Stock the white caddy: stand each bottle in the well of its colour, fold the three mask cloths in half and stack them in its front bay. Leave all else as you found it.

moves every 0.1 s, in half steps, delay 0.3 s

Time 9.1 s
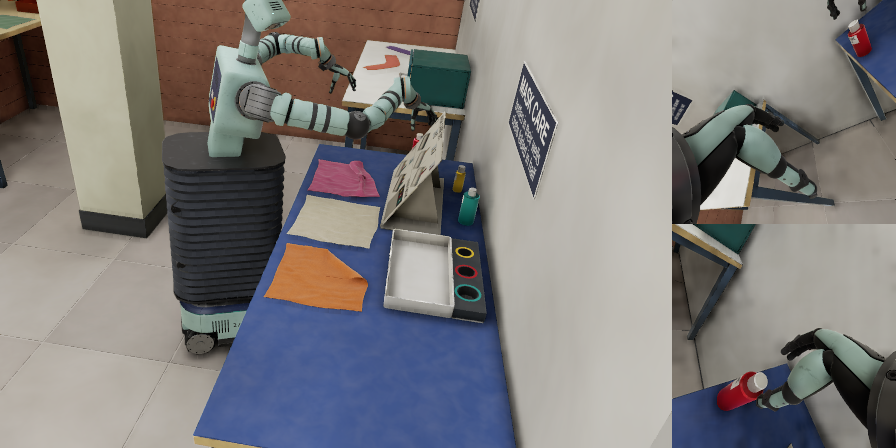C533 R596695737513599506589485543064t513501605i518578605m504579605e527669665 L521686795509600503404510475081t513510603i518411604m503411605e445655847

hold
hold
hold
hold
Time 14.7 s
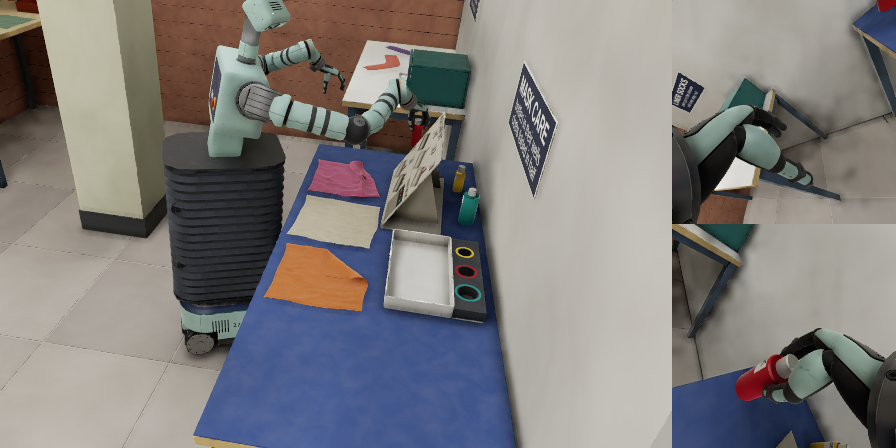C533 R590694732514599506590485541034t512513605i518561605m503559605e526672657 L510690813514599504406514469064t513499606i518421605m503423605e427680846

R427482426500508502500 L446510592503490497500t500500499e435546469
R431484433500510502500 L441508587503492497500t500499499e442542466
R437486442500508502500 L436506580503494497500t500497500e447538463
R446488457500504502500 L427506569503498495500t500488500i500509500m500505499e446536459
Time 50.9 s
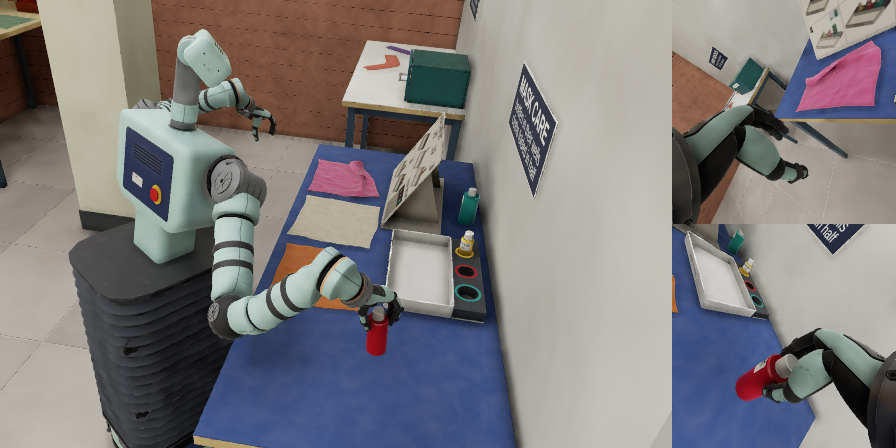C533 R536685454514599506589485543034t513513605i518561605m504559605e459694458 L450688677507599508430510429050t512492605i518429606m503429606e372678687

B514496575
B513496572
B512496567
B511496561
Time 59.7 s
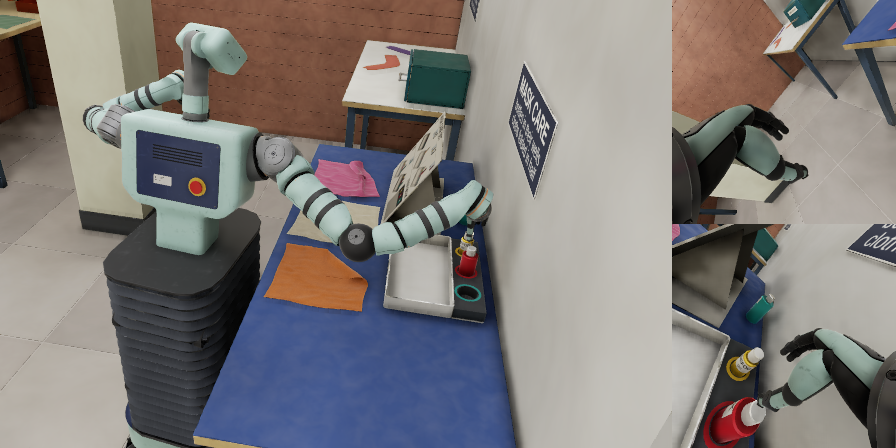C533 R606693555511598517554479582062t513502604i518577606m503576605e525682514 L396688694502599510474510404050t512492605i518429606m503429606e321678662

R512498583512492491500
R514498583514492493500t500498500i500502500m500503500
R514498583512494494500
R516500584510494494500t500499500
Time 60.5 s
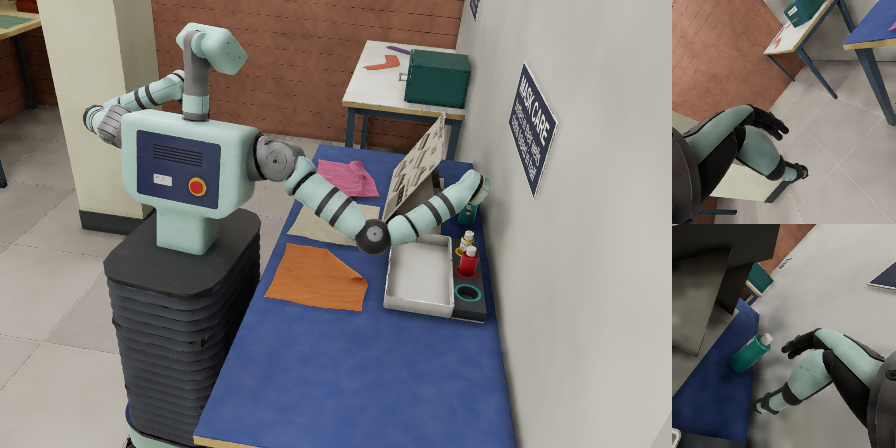C533 R614694594517592536541460582072t512497604i518582606m503582605e536690534 L396688694502599510474510404050t512492605i518429606m503429606e321678662

R517502570502498499500e520498564
R513502558
R509502539502500499500
R503498521
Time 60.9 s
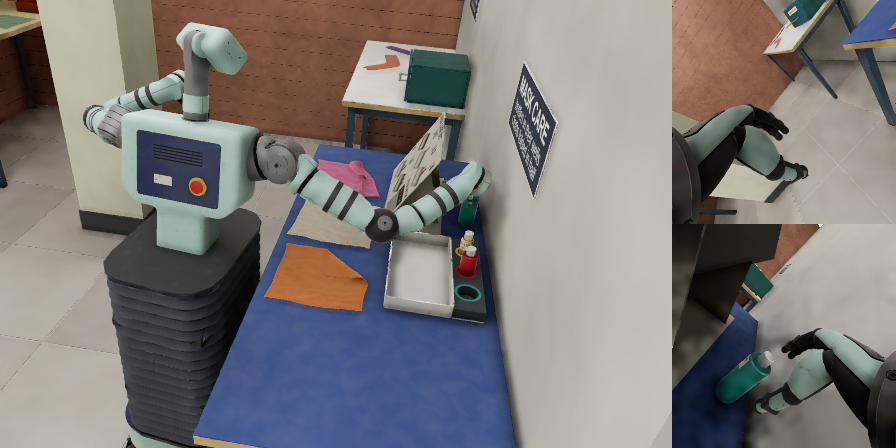C533 R619695612518591538538458582073t512497604i518582606m503582605e542689547 L396688694502599510474510404050t512492605i518429606m503429606e321678662

R500496508
hold
hold
R496502499498500501500
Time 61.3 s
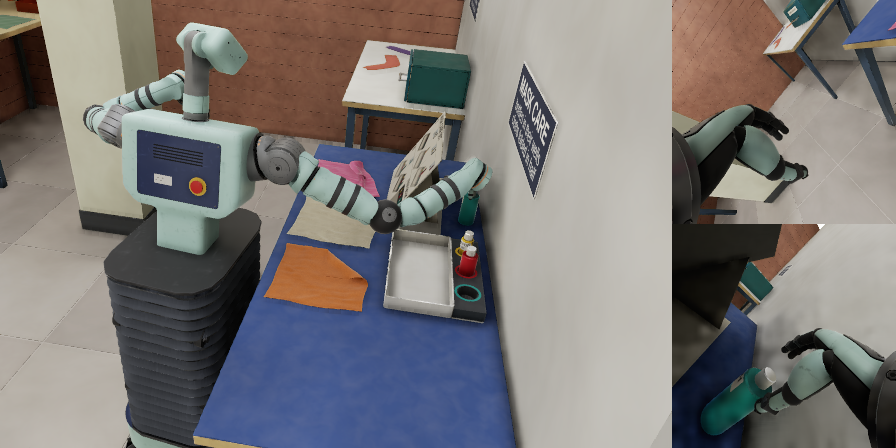C533 R621696622518590540537456582073t512497604i518582606m503582605e544688555 L396688694502599510474510404050t512492605i518429606m503429606e321678662

R496508499493500503500
R498514500489500504500
R498520501487500505500t500503500i499498500m500497500
R498522501484500507500i499499500m500498500
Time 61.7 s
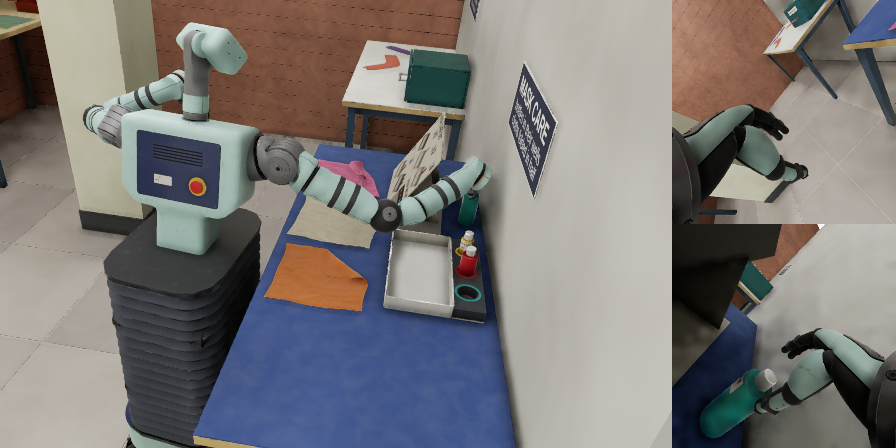C533 R621697623517590539537457582073t512497604i518582606m503582605e545688555 L396688694502599510474510404050t512492605i518429606m503429606e321678662

R498524501482500508500t500509501i499496500m500497500
R500526502484500509500t500504500i500497500m500496500
R500522500484498507500t500504500i500497500m500495500
R498516500488498506500i500497499
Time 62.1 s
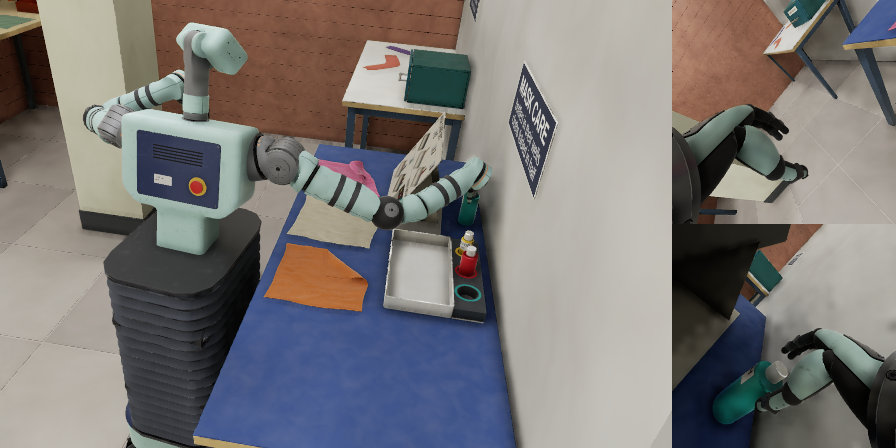C533 R621702623514594530539467586069t513499604i518580606m503580605e546686557 L396688694502599510474510404050t512492605i518429606m503429606e321678662

R496508499493500503500i500501500m500499500
Rt500506500i500497500m500498500
R499496498498500500500t500499500i500499500m500500501
R498496500t500505500i500494500m500498500
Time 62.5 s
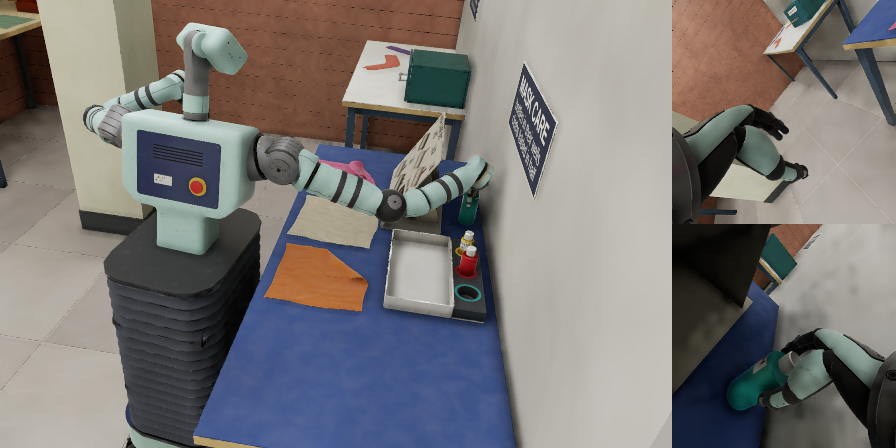C533 R622708623508598519540480589060t513504605i517577606m503576605e547683561 L396688694502599510474510404050t512492605i518429606m503429606e321678662

Rt500501500i500499500m500498500
Rt500503500i500496500m500495500
Rt500503500i500496500m500495500
Rt500503500m500495500
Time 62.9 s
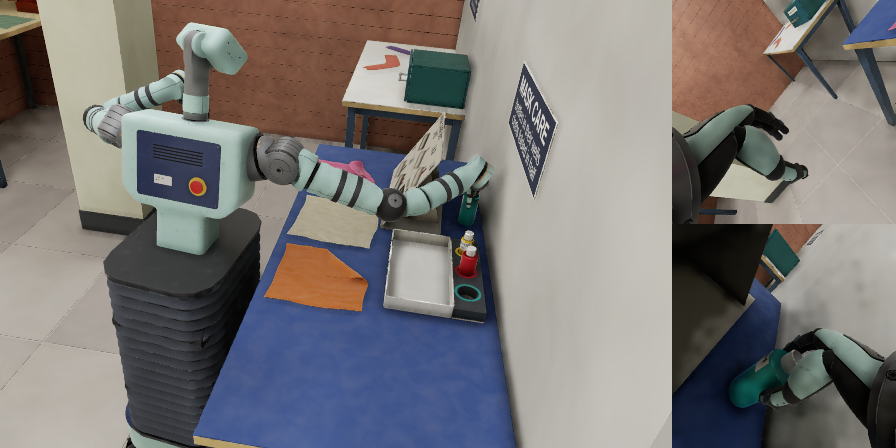C533 R622709623508598517540481590056t513506605i517574605m503575606e547683561 L396688694502599510474510404050t512492605i518429606m503429606e321678662

Rt500503500i500496500m500495500
Rt500498500i501500500m500495500
Rt500500499m500499500
Rt500508499i500495499m500498499
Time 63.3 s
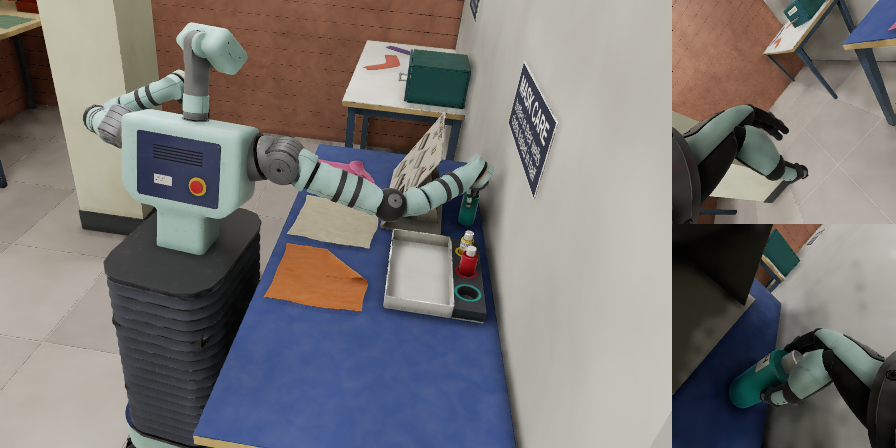C533 R622709623508598517540481590048t513509605i517570605m503570605e547683561 L396688694502599510474510404050t512492605i518429606m503429606e321678662

Rt501517498i499490499m500497499
Rt501521498i499488499m500495499
Rt501519498m500494499
Rt501519497i500486499m500491499
Ri500486498
hold
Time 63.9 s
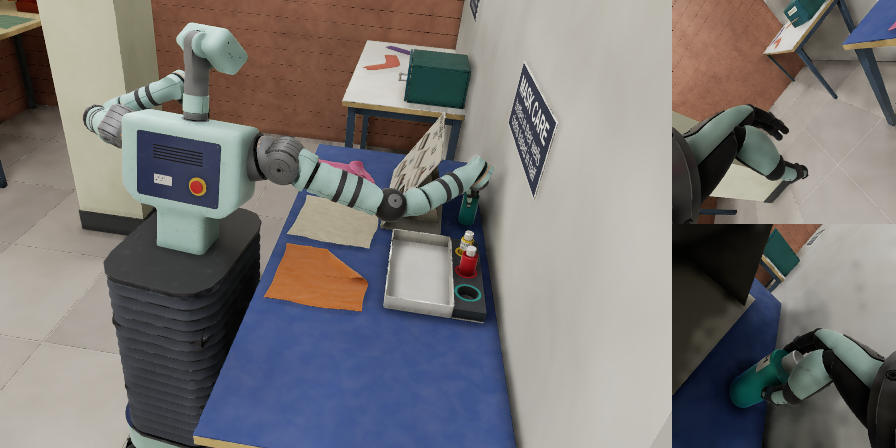C533 R622709623508598517540481590044t513511604i518568605m503568605e547683561 L396688694502599510474510404050t512492605i518429606m503429606e321678662

hold
R496488493
R493480484
R490468471500502500500
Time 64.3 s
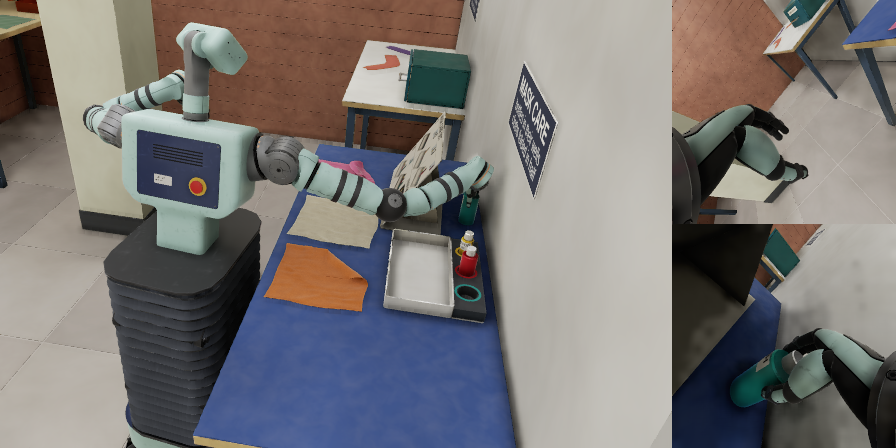C533 R622709623508598517540481590043t513512605i518567605m503567606e547683561 L396688694502599510474510404050t512492605i518429606m503429606e321678662

R487458458
R482450443
R478448433500502500500
R477448431500504500500
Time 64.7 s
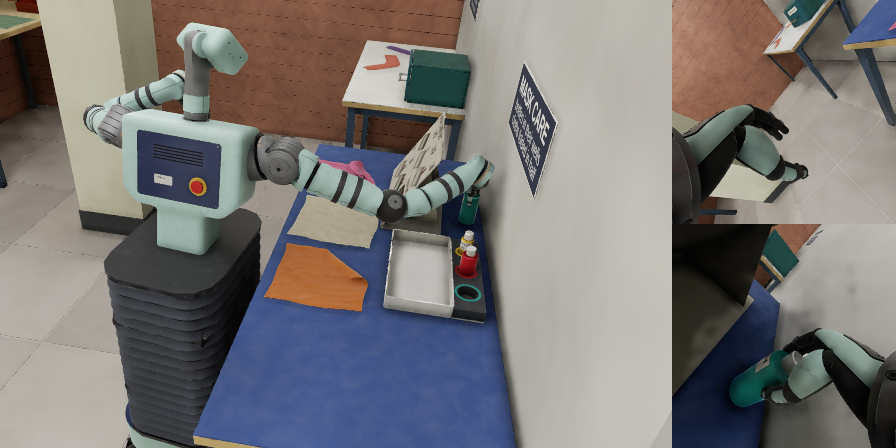C533 R621706620508598517541482590043t513511605i518567605m503566606e547682557 L396688694502599510474510404050t512492605i518429606m503429606e321678662

R478448433500504500500
R478442437500506500500
R479438442500508500500t500520496i499488498m501493498
R478434446500510500500
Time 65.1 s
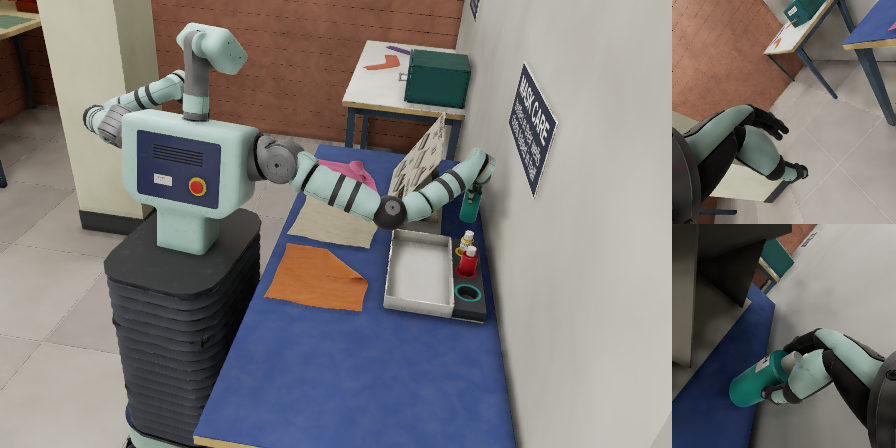C533 R617696606508598517542481589043t513511605i518567605m503566606e545680545 L396688694502599510474510404050t512492605i518429606m503429606e321678662

R480434446500510502500
R481442440500510502500
R480454434500512500500
R480470426500512500500
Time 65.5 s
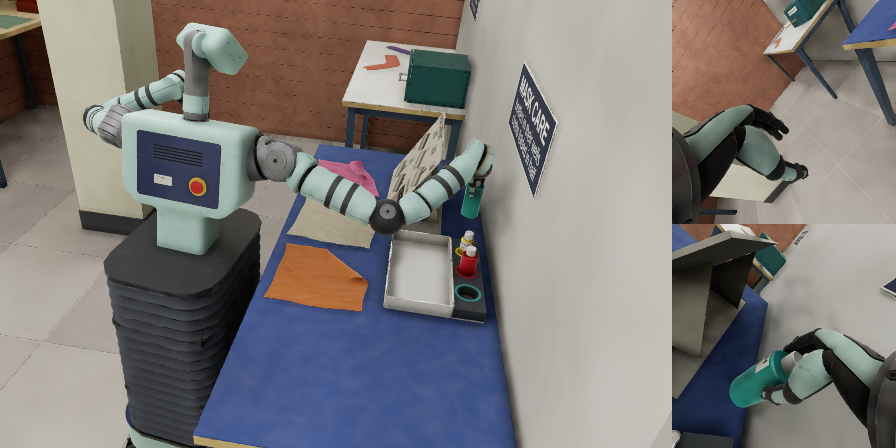C533 R613683593510598516547481586043t512511605i518567605m504566605e542676534 L396688694502599510474510404050t512492605i518429606m503429606e321678662

R482482420500510500500
R482488416500510500500
R483492414500512502500e473510467
R483494414500512502500
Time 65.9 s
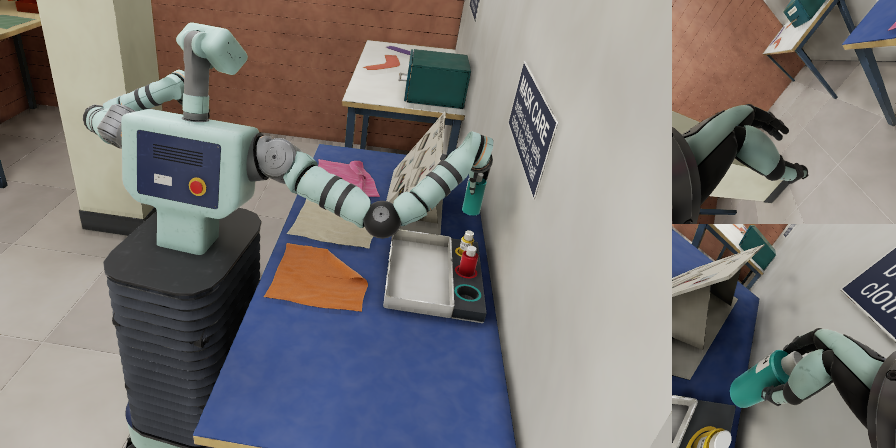C533 R609674579511598515555481582043t512511604i518567605m504566605e538673525 L396688694502599510474510404050t512492605i518429606m503429606e321678662

R483494414500510500500
R483494414500510500500
R482492416500510500500
R481492415500512500500t502521496
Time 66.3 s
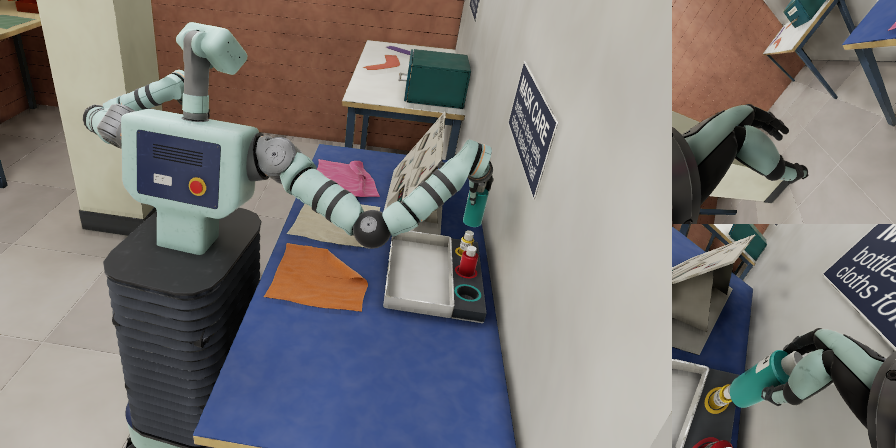C533 R606673561512598515561481577043t512511604i518567605m504566605e531675517 L396688694502599510474510404050t512492605i518429606m503429606e321678662

R482494416500512500500e475500476
R484502420500510500500e479506483
R486512429500512500500
R490530438498514500500
